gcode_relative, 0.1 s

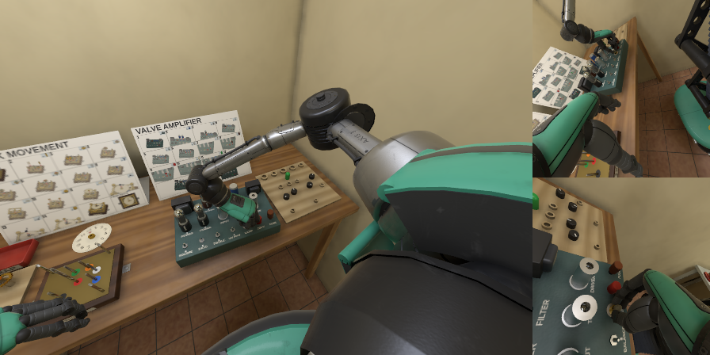R 378 -201 85, 1 -1 -100, -66 -75 0, 7, tips 15 35 124, 24 56 125, 6 57 125, -10 41 66, -21 40 59. L 316 243 163, 0 0 -100, -26 97 0, 96, tips 15 12 123, 21 -106 124, 4 -106 125, -13 -107 122, -28 -104 102. Base. Head -37 42. Camera 75 -50 589, 58 -45 -68, -60 -80 1

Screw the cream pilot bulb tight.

T1 G91 G1 X0.0 Y0.0 Z0.0 A0.0 B0.0 C0.0 S6.7
T1 M100 (index) 0.1 -1.2 0.1
T1 M100 (middle) 0.0 3.8 -0.8
